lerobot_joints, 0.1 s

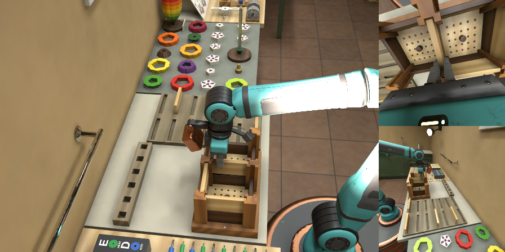R joints 21 -20 120 0 80 3, 424 -138 937, 0 0 -100, 41 91 0, 11. Camera 723 760 1928, -17 -73 -66, -96 27 -5
{"j1.pos": 20.7, "j2.pos": -20.0, "j3.pos": 120.2, "j4.pos": -0.1, "j5.pos": 79.7, "j6.pos": 3.3, "grip.pos": 10}

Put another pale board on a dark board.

{"j1.pos": 20.7, "j2.pos": -20.0, "j3.pos": 120.6, "j4.pos": -0.1, "j5.pos": 79.3, "j6.pos": 3.3, "grip.pos": 0}
